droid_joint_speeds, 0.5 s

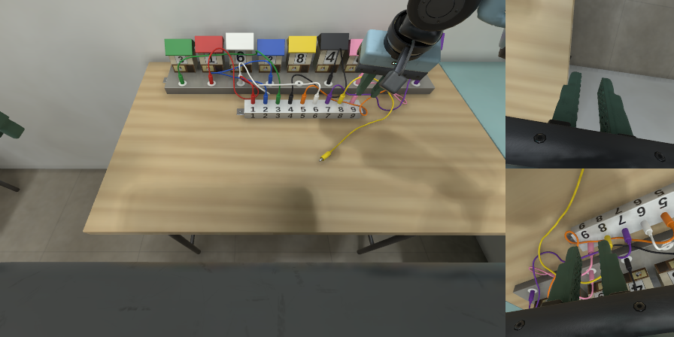R joints 147 44 -115 103 89 -73 71, 582 -245 136, 28 -6 -96, 21 98 0, 20. L joints 153 78 -104 119 99 -96 37, 432 393 186, 8 0 -100, 8 100 0, 20. Torso joints 301. Base. Head 0 60. Camera 212 0 445, 50 0 -87, 0 -100 0

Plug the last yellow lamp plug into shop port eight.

[-0.12, -0.13, 0.06, -0.50, 0.60, -0.30, -0.17, 0.82, 0.00, 0.00, 0.00, 0.00, 0.00, 0.00, 0.00, 0.82, 0.002, 0.000, 0.000, 0.000, 0.00, 0.00]
